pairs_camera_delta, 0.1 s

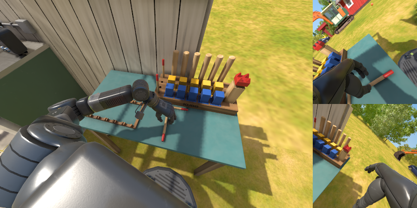R 495 73 259, 8 45 89, 26 -87 41, 96, tips 15 -12 123, 23 106 124, 6 106 125, -10 40 67, -21 39 60. L 46 86 601, 5 60 80, -98 -12 15, 25, tips 15 -26 125, 23 -67 125, 6 -66 126, -10 -40 66, -21 -39 59. Base. Head 31 50. Camera 601, -3 -59 -80

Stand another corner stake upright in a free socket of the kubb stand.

R: position x=+0 y=+0 z=+0 rotation rx=+0.0 ry=+0.0 rz=+0.0 thumb thumb_x=+0 thumb_y=+0 thumb_z=+0 index index_x=-1 index_y=+0 index_z=+0 middle middle_x=-1 middle_y=+0 middle_z=+0 ring ring_x=+0 ring_y=+0 ring_z=+0 little little_x=+0 little_y=+0 little_z=+0 | L: position x=+1 y=+7 z=+4 rotation rx=+0.4 ry=+0.0 rz=+1.3 grip=+1 thumb thumb_x=+0 thumb_y=+1 thumb_z=+0 middle middle_x=+0 middle_y=+0 middle_z=+0 ring ring_x=+0 ring_y=+0 ring_z=+0 little little_x=+1 little_y=+0 little_z=+0 | base forward=+0 left=+0 turn_left=+0.0
